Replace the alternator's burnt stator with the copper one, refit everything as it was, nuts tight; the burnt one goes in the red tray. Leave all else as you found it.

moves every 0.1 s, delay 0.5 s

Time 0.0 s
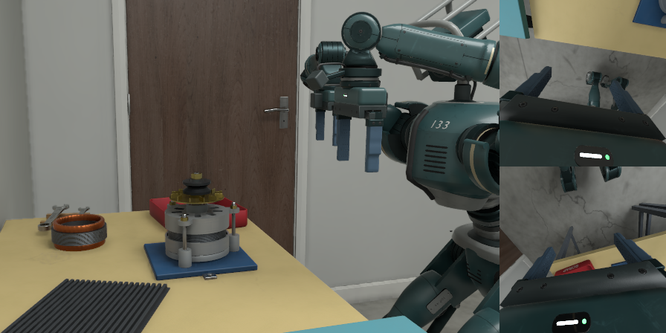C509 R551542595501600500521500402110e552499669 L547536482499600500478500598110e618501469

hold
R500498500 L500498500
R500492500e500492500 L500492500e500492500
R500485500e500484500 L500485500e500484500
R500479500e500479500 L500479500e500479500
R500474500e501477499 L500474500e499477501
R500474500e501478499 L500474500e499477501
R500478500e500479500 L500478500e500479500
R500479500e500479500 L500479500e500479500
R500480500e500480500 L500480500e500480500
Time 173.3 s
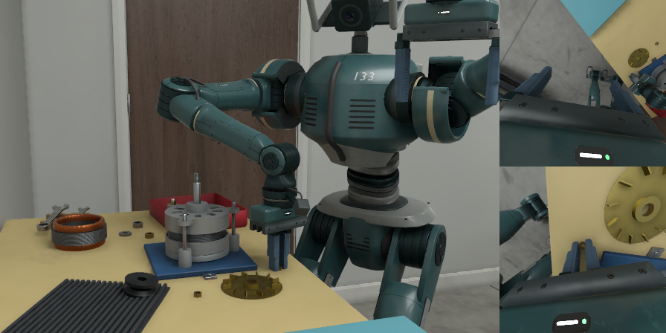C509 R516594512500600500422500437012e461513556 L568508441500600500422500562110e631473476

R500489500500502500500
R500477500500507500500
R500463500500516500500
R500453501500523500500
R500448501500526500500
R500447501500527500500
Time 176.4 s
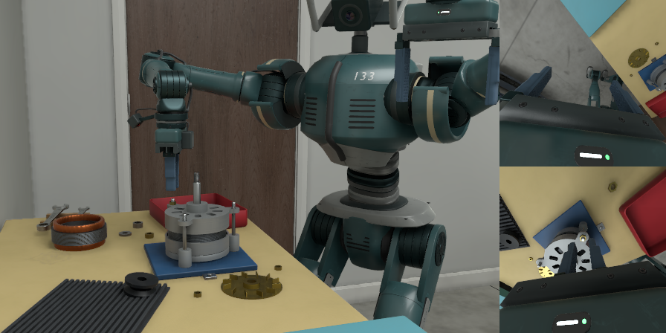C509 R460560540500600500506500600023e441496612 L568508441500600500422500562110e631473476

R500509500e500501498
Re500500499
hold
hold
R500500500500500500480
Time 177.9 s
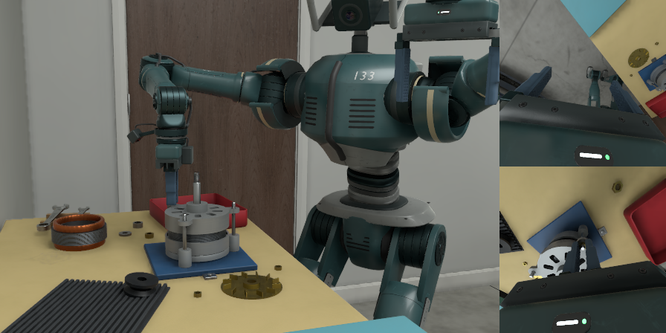C509 R460568540500600500492500600012e441499611 L568508441500600500422500562110e631473476

R500500501500446501500e500500501
R500500501500446501500
R500500501501446501500
R500500501501447501500
R499500501501446501500e500499500
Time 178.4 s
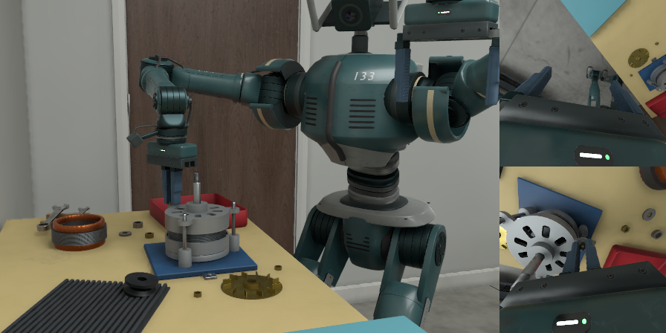C509 R460568539500600500412501548012e440500611 L568508440500600500422500562110e631473476

R499500501500446500500
R499500501500446501500
R499500501501446501500
R499500501501446501500e500499499
R499500500500447501500
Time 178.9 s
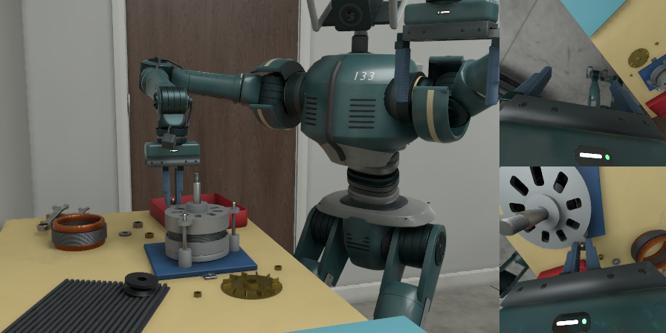C509 R460568539500600500412500452012e440500611 L568508441500600500422500562110e631473476

R498500500500446501500
R498500500500446501500
R498500500500446501500e500499501
R498500500500447501500
R498500500500446501500
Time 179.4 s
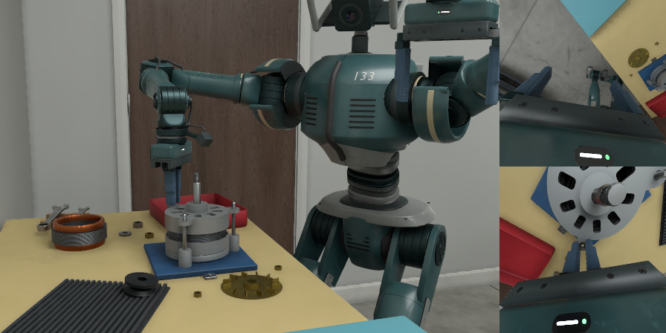C509 R460568540501600500493500400012e440501611 L568508441500600500422500562110e631473476

R499500499500446501500
R499500499500446501500e500499499
R499500499500450501500
R499500499499469501500
R499500499499488501500
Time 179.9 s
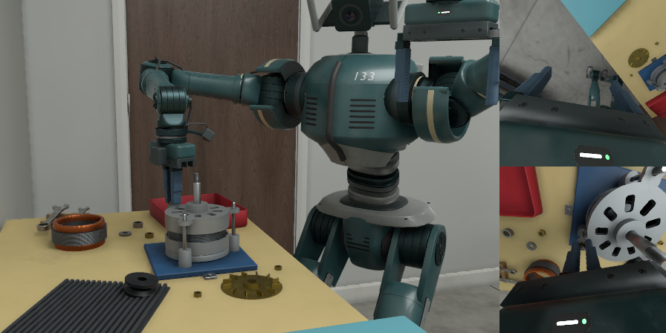C509 R460568540501600500586499448012e440502612 L568508441500600500422500562110e631473476

hold
hold
R499500499500501500510
R499500499500501500508
hold
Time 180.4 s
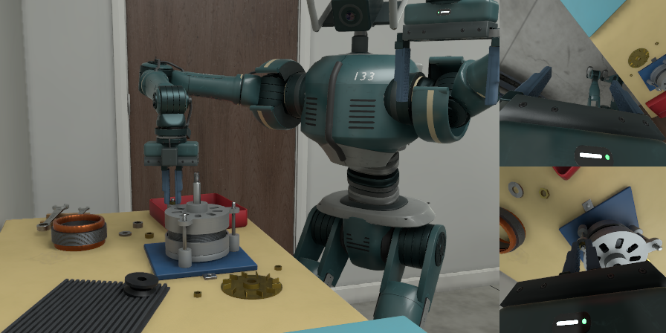C509 R460568540500600500600500504012e440502612 L568508441500600500422500562110e631473476

hold
hold
hold
R501500500500503501500
R501500500500522500500
R500500500500543500500e500497500
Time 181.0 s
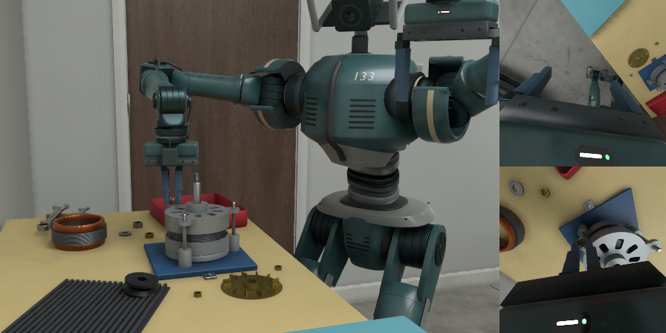C509 R460568540501600500600499504020e440502611 L568508441500600500422500562110e631473476

R500500500500552500500
R500500500499554500500
R500500500499554499500
R500500500500554499500e500498501
R500500500500554499500
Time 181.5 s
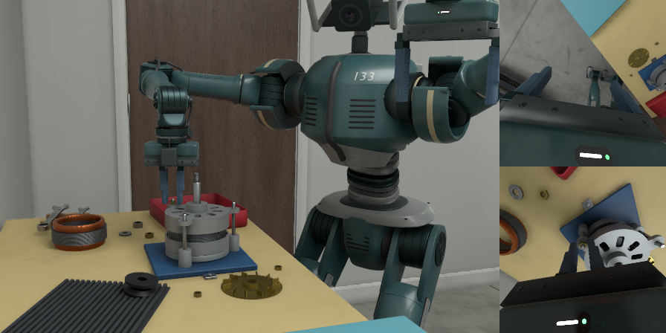C509 R460568540500600500598500482020e440502611 L568508441500600500422500562110e631473476

R500500500500554500500
R500500500500554500500e500498501
R500500500500554500500
R500500500500554500500
R500500500500554500500e500497501
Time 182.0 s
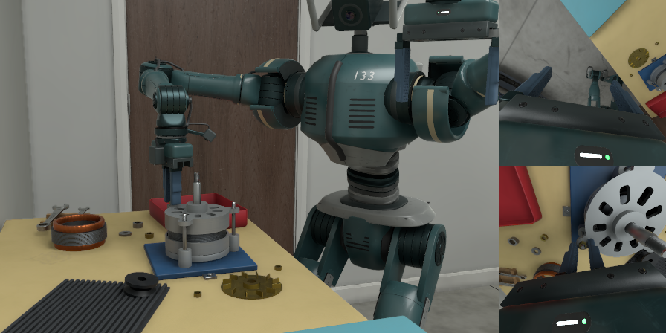C509 R460568540500600500538500407020e440501611 L568508441500600500422500562110e631473476

R500500500499554500500
R500500500499554500500
R500500500500554499500e500498501
R500500500500555499500
R500500500500554500500
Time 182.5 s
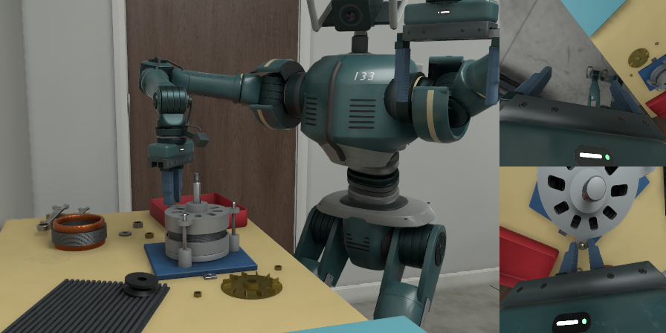C509 R460568540500600500442500419020e440501611 L568508441500600500422500562110e631473476

R500500500500555500500e500497501
R500500500500554500500
R500500500500554500500
R500500500500554500500
R500500500499554500500e501496499
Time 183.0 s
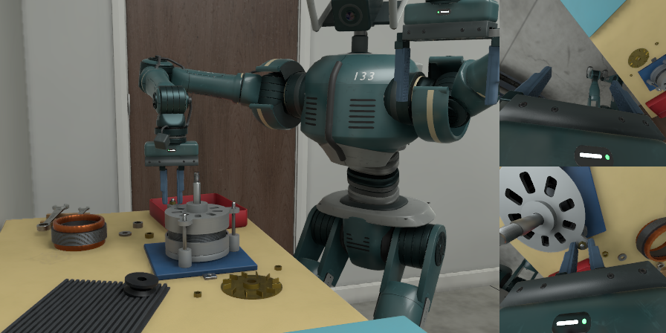C509 R460568540500600500400500506020e440500611 L568508441500600500422500562110e631473476

R500500500499555500500
R500500500500555499500
R500500500500554499500
R500500500500550500500e501496498
R500500500500532500500
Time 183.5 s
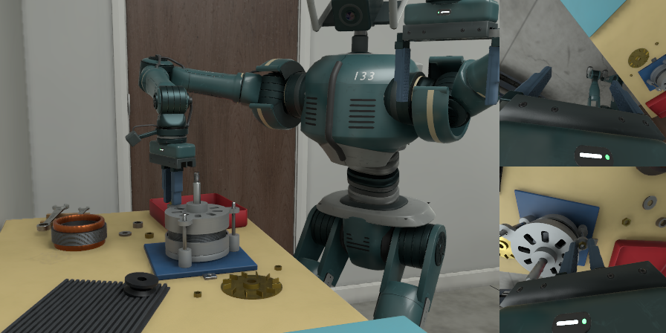C509 R460568540500600500451500587020e441499611 L568508441500600500422500562110e631473476

R500499500500512500500
hold
R500500500
R500500500500500500480
hold
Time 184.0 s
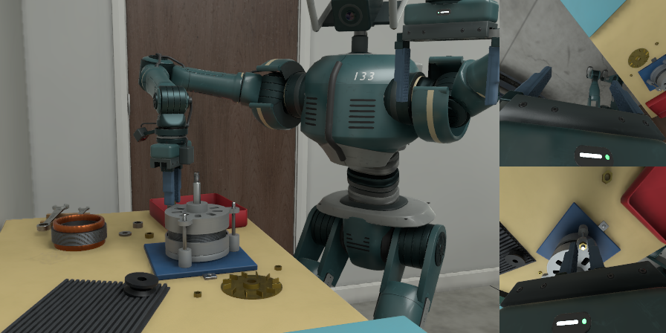C509 R460568540500600500543500590020e441498611 L568508441500600500422500562110e631473476

hold
hold
R500500500500496500500
R500500500500477500500
R500500500500457500500
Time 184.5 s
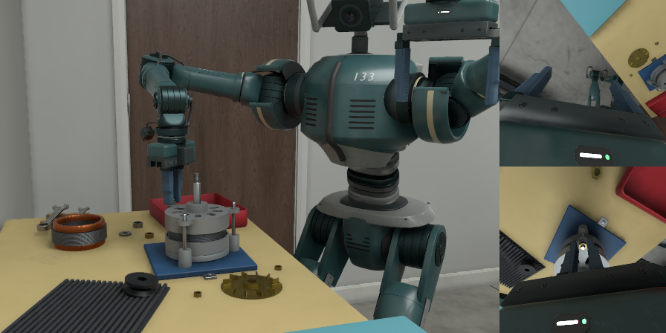C509 R460568540500600500547500588013e441498611 L568508441500600500422500562110e631473476

R500500500500448500500
R500500500500446500500e500500500
R500500500500446501500
R500500500500446501500
R500500500500446500500
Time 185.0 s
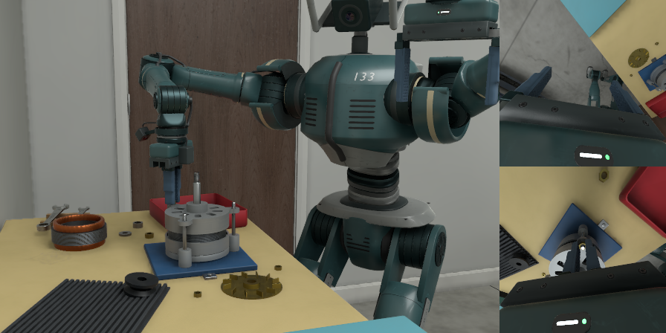C509 R460568540500600500516500599012e441498611 L568508441500600500422500562110e631473476

R500500500500446500500e500500500
R500500500500445501500
R500500501500445501500
R500500501501446501500
R499500501501446501500
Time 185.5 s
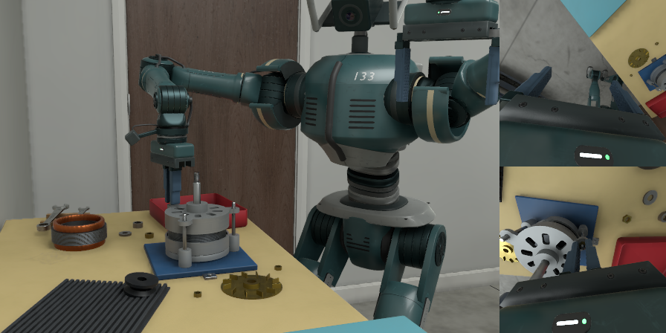C509 R460568540500600500426500567012e440500611 L568508441500600500422500562110e631473476

R499500501500445501500e500500501
R499500501500445501500
R499500500501446501500
R499500500501446501500e500500499
R499500500500446501500
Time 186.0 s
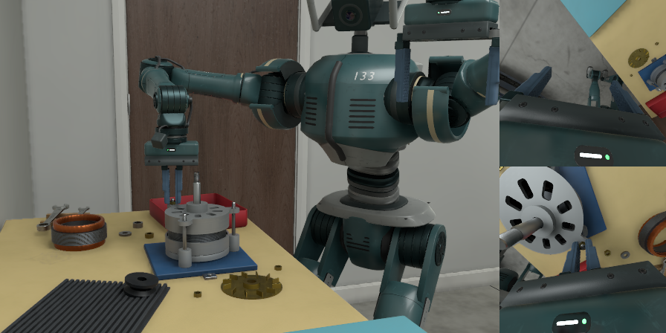C509 R460568540500600500404500473012e440501611 L568508440500600500422500562110e631473476

R499500500500445501500
R499500500500446501500e500500500
R499500500500446501500
R499500500500445501500
R499500500500445501500e500500500
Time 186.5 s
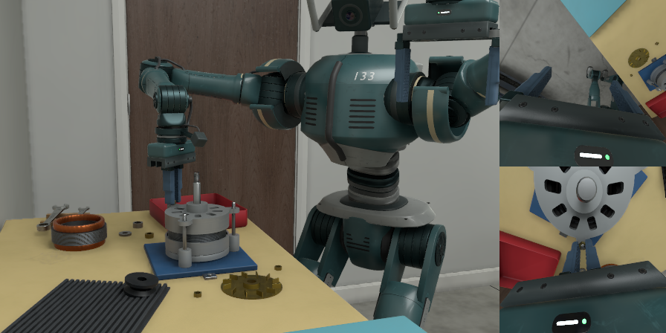C509 R460568540501600500472500404012e440501611 L568508441500600500422500562110e631473476

R499500500500446501500
R499500500500446501500
R499500500500446501500
R499500499500450501500e500498500
R499500499500468501500
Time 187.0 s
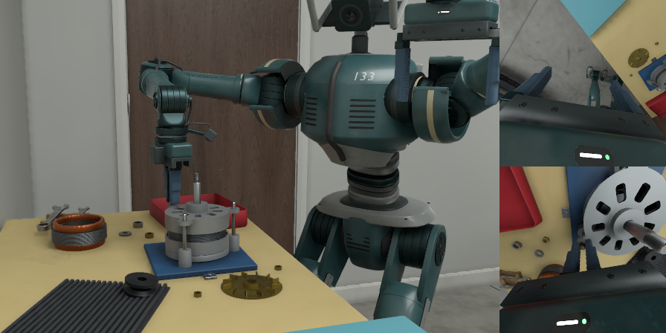C509 R460568540500600500566500425012e440502611 L568508441500600500422500562110e631473476

R499500499500488501500
hold
hold
R499500499500501500510
R499500499500501500508
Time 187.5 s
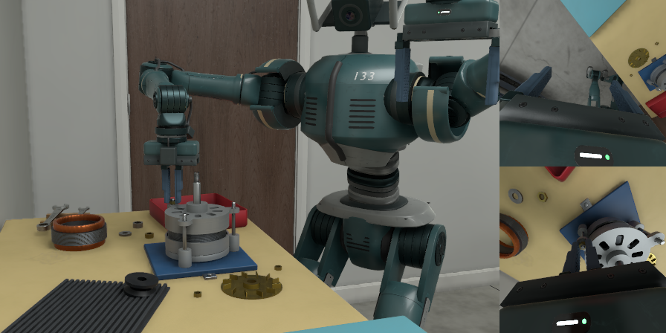C509 R460568540500600500600500502012e440502612 L568508441500600500422500562110e631473476

hold
hold
R501500501500504500500
R501500500500522500500
R500500500500542500500
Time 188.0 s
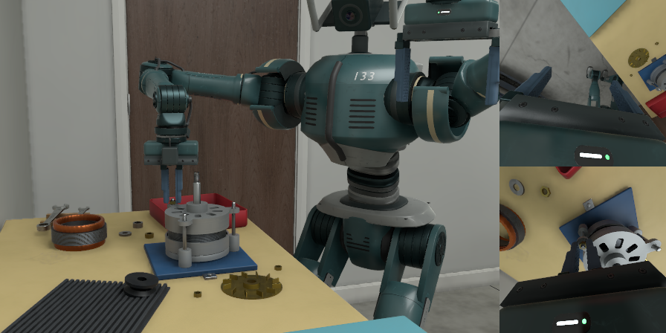C509 R460568540500600500600500504020e440502611 L568508441500600500422500562110e631473476

R500501500500552500500
R500500500500555500500e500498500
R500500500500554500500
R500500500499554499500
R500500500499554499500e501498500
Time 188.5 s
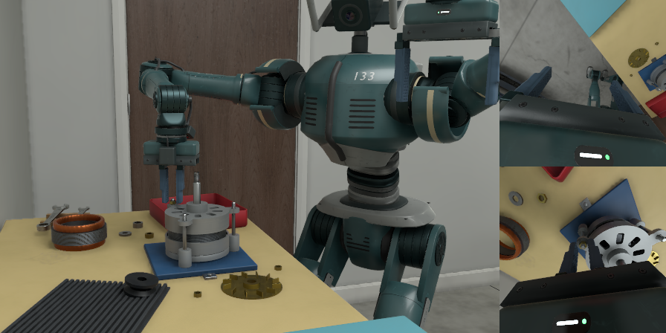C509 R460568540500600500596500473020e440502611 L568508441500600500422500562110e631473476

R500500500500554500500
R500500500500554500500
R500500500500554500500
R500500500500555500500e500497500
R500500500499554500500
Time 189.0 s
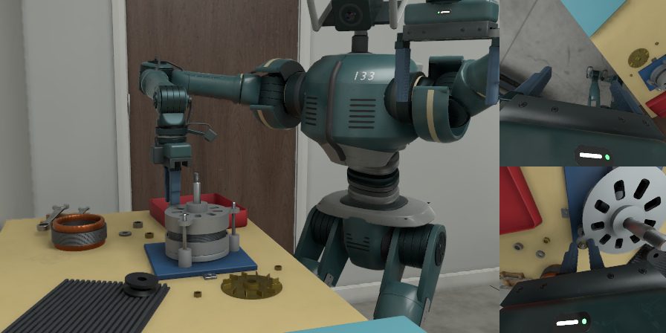C509 R460568540500600500528500404020e440501612 L568508441500600500422500562110e631473476

R500500500499555500500
R500500500500554499500e500497501
R500500500500554499500
R500500500500555500500
R500500500500554500500
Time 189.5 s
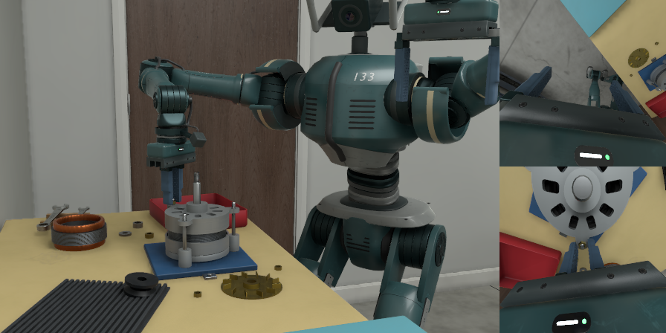C509 R460568540500600500434500425020e440501611 L568507441500600500422500562110e631473476

R500500500499553500500e501497499
R500500500499555500500
R500499500500555499500
R500500500500554499500
R500500500500554500500e500497500
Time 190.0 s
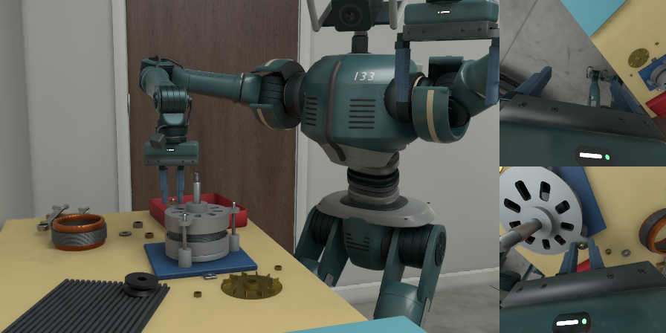C509 R460568540500600500401500515020e440500611 L568508441500600500422500562110e631473476

R500500500500554500500
R500500500500555500500
R500501500500555500500e500497500
R500500500500550500500
R500499500500531500500
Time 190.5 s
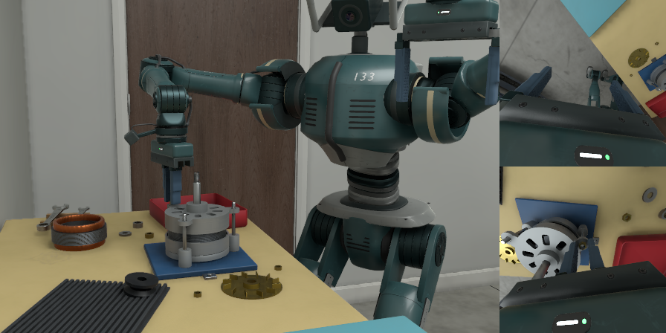C509 R460568540500600500460500592020e441499611 L567507441500600500422500562110e631473476

R500500500500511500500
hold
hold
R500500500500500500480
hold
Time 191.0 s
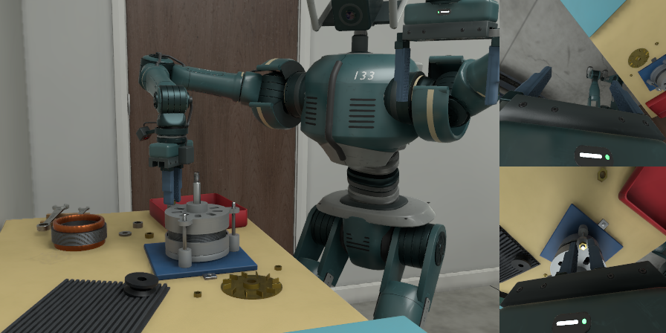C509 R460568540499600500545500589020e441498611 L568508441500600500422500562110e631473476

hold
hold
R500500500500496500500
R500500500500478500500
R500500500500458500500
R500500500500448500500e500500501
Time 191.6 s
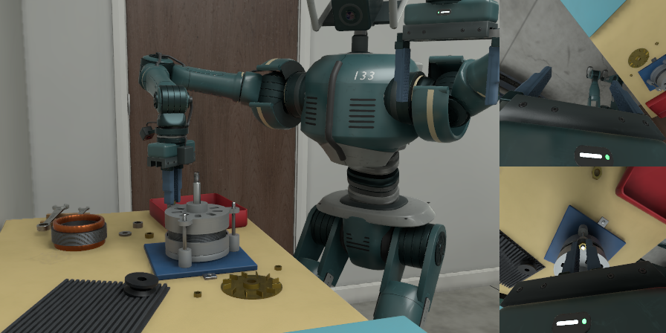C509 R460568540499600500546500589013e441498611 L568508441500600500422500562110e631473476

R500500500500446500500
R500500500500445500500
R500500500500445500500
R500500500500445501500e500500501
R500500500500446501500
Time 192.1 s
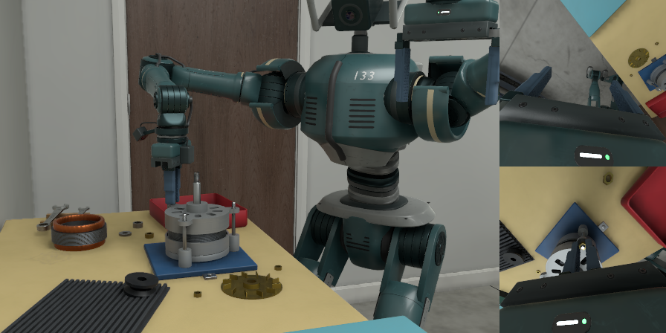C509 R460568540500600500507500600012e441499611 L568508441500600500422500562110e631473476

R500500500501446501500
R500500501501446501500e500500499
R500500501500446500500
R499500501500446500500
R499500501500446501500
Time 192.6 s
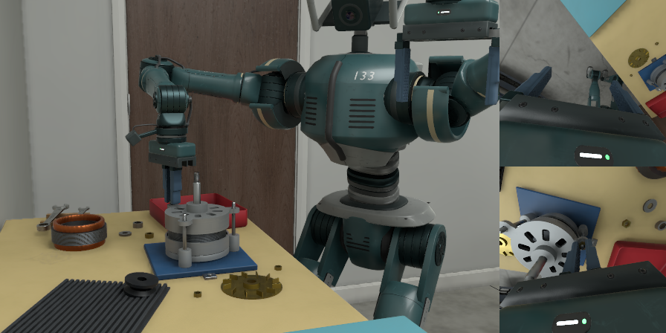C509 R460568540500600500419500559012e440499611 L568508441500600500422500562110e631473476

R499500500500446501500e500500500
R499500500501446501500
R499500500500445501500
R499500500500445501500e500500500
R499500500500445501500
